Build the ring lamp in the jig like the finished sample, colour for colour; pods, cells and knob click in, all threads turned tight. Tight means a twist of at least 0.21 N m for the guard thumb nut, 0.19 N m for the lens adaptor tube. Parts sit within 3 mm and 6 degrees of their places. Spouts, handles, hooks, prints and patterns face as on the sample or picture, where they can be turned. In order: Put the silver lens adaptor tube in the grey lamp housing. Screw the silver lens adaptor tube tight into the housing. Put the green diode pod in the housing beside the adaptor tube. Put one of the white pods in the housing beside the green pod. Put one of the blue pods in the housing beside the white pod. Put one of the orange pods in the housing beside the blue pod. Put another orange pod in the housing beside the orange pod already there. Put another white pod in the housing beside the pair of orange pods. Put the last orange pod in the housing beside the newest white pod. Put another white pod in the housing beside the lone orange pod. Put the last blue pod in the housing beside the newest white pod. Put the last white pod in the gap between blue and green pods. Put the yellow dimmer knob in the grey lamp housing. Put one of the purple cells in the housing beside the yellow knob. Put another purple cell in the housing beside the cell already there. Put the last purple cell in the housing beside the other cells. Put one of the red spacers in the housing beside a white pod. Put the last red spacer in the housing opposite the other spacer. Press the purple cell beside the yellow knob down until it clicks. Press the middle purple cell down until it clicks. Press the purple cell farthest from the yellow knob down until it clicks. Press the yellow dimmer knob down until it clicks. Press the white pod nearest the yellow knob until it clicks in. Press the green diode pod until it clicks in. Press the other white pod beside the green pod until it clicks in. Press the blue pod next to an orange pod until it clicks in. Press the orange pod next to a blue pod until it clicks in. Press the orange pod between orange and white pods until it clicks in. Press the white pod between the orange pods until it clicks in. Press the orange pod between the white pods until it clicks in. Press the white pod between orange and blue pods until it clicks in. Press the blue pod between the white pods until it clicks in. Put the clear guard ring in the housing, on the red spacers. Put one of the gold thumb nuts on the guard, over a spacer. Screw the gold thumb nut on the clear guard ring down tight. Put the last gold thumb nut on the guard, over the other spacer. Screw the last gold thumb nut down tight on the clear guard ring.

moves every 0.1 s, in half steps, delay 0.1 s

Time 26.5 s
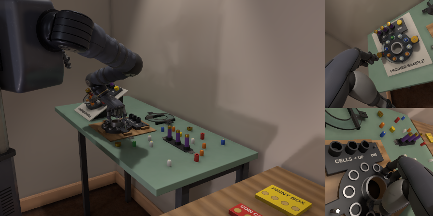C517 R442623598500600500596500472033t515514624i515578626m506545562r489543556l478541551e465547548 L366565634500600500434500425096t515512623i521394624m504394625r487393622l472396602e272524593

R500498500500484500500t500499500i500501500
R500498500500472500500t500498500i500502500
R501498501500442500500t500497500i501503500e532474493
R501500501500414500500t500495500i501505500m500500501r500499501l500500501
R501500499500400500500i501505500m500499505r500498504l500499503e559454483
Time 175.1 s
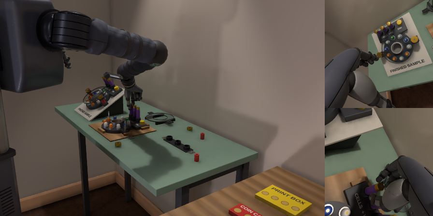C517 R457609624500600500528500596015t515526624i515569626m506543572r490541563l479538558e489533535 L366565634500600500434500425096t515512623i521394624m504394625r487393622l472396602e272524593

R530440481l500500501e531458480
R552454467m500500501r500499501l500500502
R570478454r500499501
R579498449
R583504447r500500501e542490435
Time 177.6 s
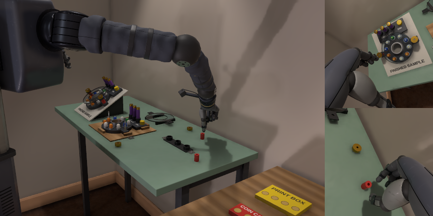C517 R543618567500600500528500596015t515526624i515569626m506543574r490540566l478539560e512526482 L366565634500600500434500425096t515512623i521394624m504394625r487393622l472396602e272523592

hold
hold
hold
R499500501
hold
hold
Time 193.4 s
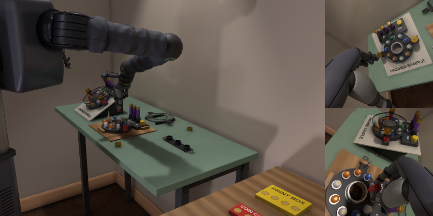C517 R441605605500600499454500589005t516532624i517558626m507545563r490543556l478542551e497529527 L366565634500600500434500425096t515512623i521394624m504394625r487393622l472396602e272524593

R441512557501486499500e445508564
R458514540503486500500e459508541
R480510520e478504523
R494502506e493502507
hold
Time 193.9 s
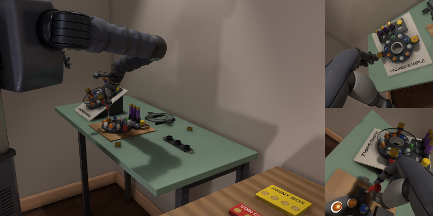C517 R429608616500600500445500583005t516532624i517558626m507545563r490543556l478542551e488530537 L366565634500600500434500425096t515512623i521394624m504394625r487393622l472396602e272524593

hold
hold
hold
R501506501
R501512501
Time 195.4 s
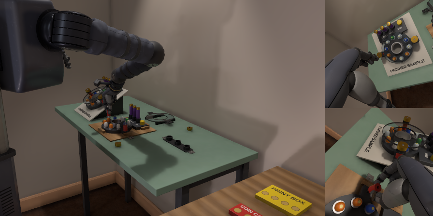C517 R429618616500600500445500583005t516532624i517558626m507545563r490543556l478542551e485537537 L366565634500600500434500425096t515512623i521394624m504394625r487393622l472396602e272524593

R500522500
R500512500
R500506500
hold
hold
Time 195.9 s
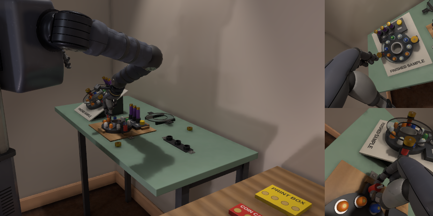C517 R429622616500600500445500583005t516532624i517558626m507545563r490543556l478542551e484539538 L366565634500600500434501425096t515512623i521394624m504394625r487393622l472396602e272524593

hold
Rt501507498i500492497
Rt500501500i500499500
Rt500499500i500502500
Rt500498500i501503500
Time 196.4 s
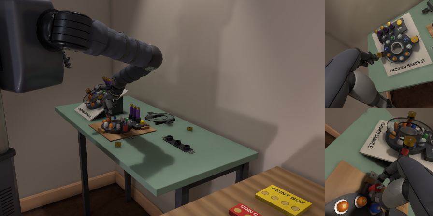C517 R429622616500600500445500583007t516530624i517560626m507545563r490543556l478542551e484539538 L366565634500600500434501425096t515512623i521394624m504394625r487393622l472396602e272524593

Rt500496500i500504500
Rt499493500i499509500m500500502r500499502l500499501
Rt499495500i499507499m500499507r500498506l501497503
Rt499499500i499505499m500498507r500499504l500499504
Ri499501499m500499507r500497504l500499503
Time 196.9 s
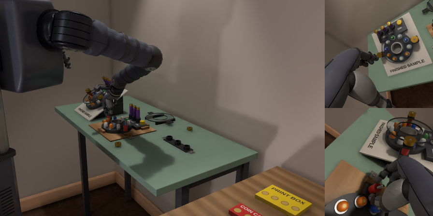C517 R429622616500600500445500583017t515524624i516568625m507544568r490541560l478540554e484539538 L366565634500600500434500425096t515512623i521394624m504394625r487393622l472396602e272524593

Ri499500500m500500505r500499505l500501504
R506488497m500500502l501499504
R518466493m500500502l501499504
R541450487503500503500r500500502e539462477
R565444480507502504500
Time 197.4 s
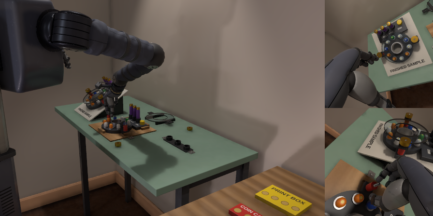C517 R433616615500600501445499583015t515526624i515569625m507543573r490540565l479539559e489535535 L366565634500600500434500425096t515512623i521394624m504394625r487393622l472396602e272524593

R582450474509506506500r500500501
R590456471509506506500
R593464471509506506500
R595472470507506507500
R583482473507506507500e535496433
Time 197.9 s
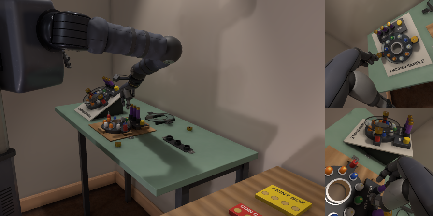C517 R457605608495599510450489586015t515526624i515569625m507543574r490540566l479539559e503530516 L366565634500600500434501425096t515512623i521394624m504394625r487393622l472396602e272524593

R566494478509506506500e524504445
R542502486507504504500e512510465
Re506506483
hold
R499500501
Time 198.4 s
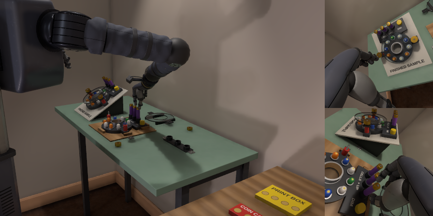C517 R467604604492599515453483587015t515526624i515569625m507543574r490540566l479539559e506531508 L366565634500600500434500425096t515512623i521394624m504394625r487393622l472396602e272524593

hold
hold
Rt504501500i500504500m499500502
Rt527513498i499525500m499500514r500500505l500500501
Rt547533486i503550491m497528545r498509535l500500514
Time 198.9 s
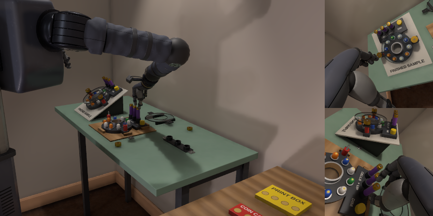C517 R467604604492599515453484587016t523528625i515576626m506543578r490540567l479539560e506531508 L366565634500600500434501425096t515512623i521394624m504394625r487393622l472396602e272524593

Rt546551469i505559479m497580544r493551554l492522540
Rt521559457i509548473m499601516r492596530l482564537
Rt495550461i509526480m501578487r494589501l478580510
Rt486530477i507511490r499556478l487561487
Rt491511491i503501499l497521488
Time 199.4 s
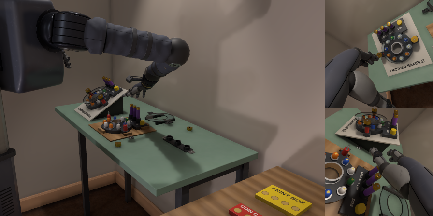C517 R467604604492599514453484587028t561601575i525641599m504646609r482637605l458615593e506531508 L366565634500600500434501425096t515512623i521394624m504394625r487393622l472396602e272524593

Rt497501500i500483511m500492505r501502497l501505495
Rt503497503i498459514m500468513r502480511l502493505
Rt505494505i497450506m500448508r503455513l505475509
Ri498459495m500450497r503447502l507461505
Ri499480494m500471493r502458493l507461496
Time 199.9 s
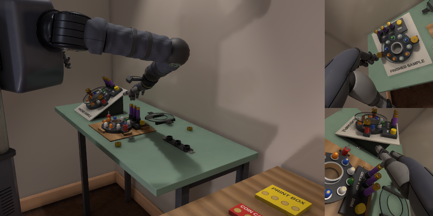C517 R467604604492599514453484587000t562598578i523589609m504597617r486599614l464593599e506531508 L366565634500600500434500425096t515512623i521394624m504394625r487393622l472396602e272524593

Rt503498500i500492496l504476493
Rt502498501i500497498m500496497
Rl501497499
Rt507494493i500492505m499491505r499492505l497492504
Rt505495491i501492505m499491505l497491501
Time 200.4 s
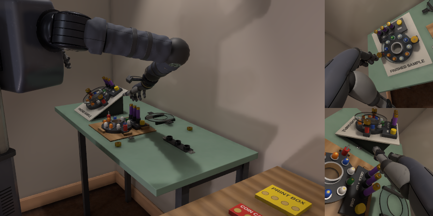C517 R467604604492599514453484587000t565595578i523579606m504583612r486577607l468568593e506531508 L366565634500600500434500425096t515512623i521394624m504394625r487393622l472396602e272524593

Rt504494491i500486494m500486498r500485494l500488495
Rt493497495i500485494m501484493r502485493l503488494
Rt488499497i499486493m501484492r502486492l504490493
Rt488500498i499488492m501486491r502488491l504491492
Ri498489491m500487490r501488490l504492492
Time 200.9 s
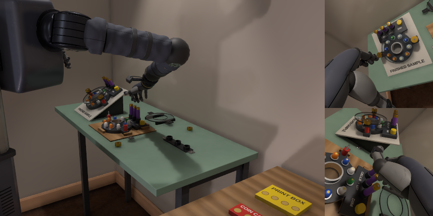C517 R467604604492599514453484587000t558591568i523558600m505560607r488555600l470550585e506531508 L366565634500600500434500425096t515512623i521394624m504394625r487393622l472396602e272524593

Ri498490490m500488489r501490489l503493491
Ri499491490m500490489r501491489l503494491
Ri499492489m500491488r501492488l502495491
Ri499494489m500492488r501494488l502496490
Ri499495489m500494487r501495488l501497490
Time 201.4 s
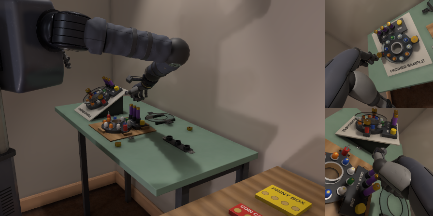C517 R467604604492599514453484587000t555591568i521544583m505543588r489540581l474540570e506531508 L366565634500600500434500425096t515512623i521394624m504394625r487393622l472396602e272524593

Ri500496489m501495487r501496488l501498491
R500506500i500497489m501496487r501498488l501499491
R499516499i500499490m500498488r500499489l501499492
R499524499i500501492m500500490r500500490l501499493
R500526500i500502495m500502493r500501493
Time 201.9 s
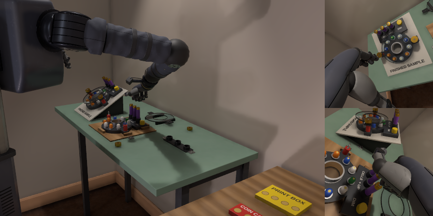C517 R466607604492599514453484587000t555591568i520540566m505538568r490537562l476538556e506532508 L366565634500600500434501425096t515512623i521394624m504394625r487393622l472396602e272524593

R500526500m500502496l500499498
R500528500
R500520500
hold
R500500500
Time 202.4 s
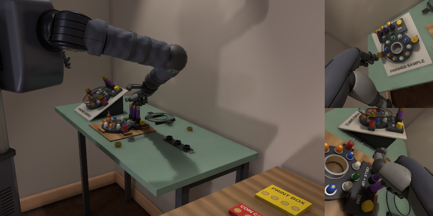C517 R466613604492599514453484587000t555591568i520542564m505540564r490538558l476537554e505536509 L366565634500600500434500425096t515512623i521394624m504394625r487393622l472396602e272524593

hold
hold
R501504501
R503506500
R500508500
R500508500
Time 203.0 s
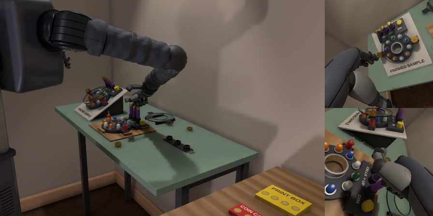C517 R467614604492599514453484587000t555591568i520542564m505540564r490538558l476537554e504537509 L366565634500600500434500425096t515512623i521394624m504394625r487393622l472396602e272524593

R500518497
R501526496
R501532493e494516500
R501538490500500500500m500501499e493518499
R501546487e491524497
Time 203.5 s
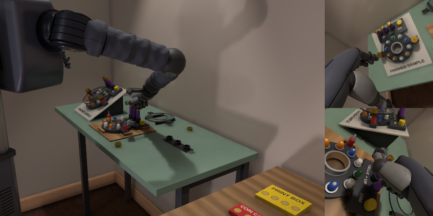C517 R467618604492598516453482586000t555591568i520542564m505540564r490538558l476537554e503540509 L366565634500600500434501425096t515512623i521394624m504394625r487393622l472396602e272523593

R504548484m500501499e491526497
R504550484
R504550484m500500501
Rm500499500
Rm500498500
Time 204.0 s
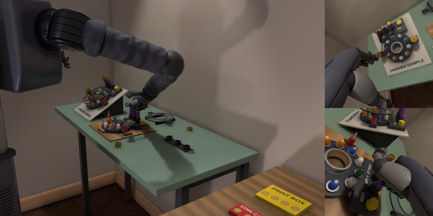C517 R467618604492598520453479586000t555591568i520542564m505541564r490538558l476537554e503541508 L365565633501600501434501425096t515512623i521394624m504394625r487393622l472396602e272523592

R503548486m500497500
R501534490m500497499
R501516496
R500498500m500499497
R500482500m500502497
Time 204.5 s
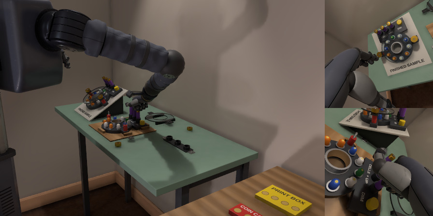C517 R467618604492598517453481586000t555591568i520542564m505538564r490538558l476537554e503540509 L366565634500600500434501425096t515512623i521394624m504394625r487393622l472396602e272524592

R500470500m500504497
R497468503m500503500
R487482513499510499500m500500502e500468523
R476494527499518501500e492468540
R472498534499522501500e486490537
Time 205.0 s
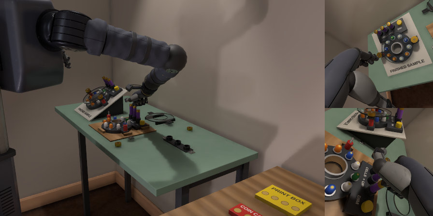C517 R465613606493599515457483589000t555591568i520542564m505541563r490538558l476537554e504533513 L366565634500600500434501425096t515512623i521394624m504394625r487393622l472396602e272523593

R473502533500522500500e483520523
R483502520503516500500
R494506506
R501508499500500500500
R501508501
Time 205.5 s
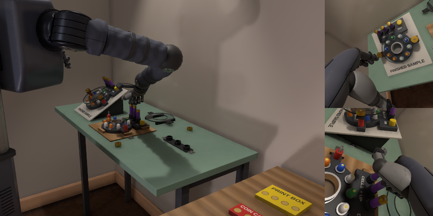C517 R461614612495599516469483593000t555591568i520542564m505540564r490538558l476537554e501537516 L366565634500600500434501425096t515512623i521394624m504394625r487393622l472396602e272523593

R501516501
R500528497
R501534493
R504538490m500500501
R507548487
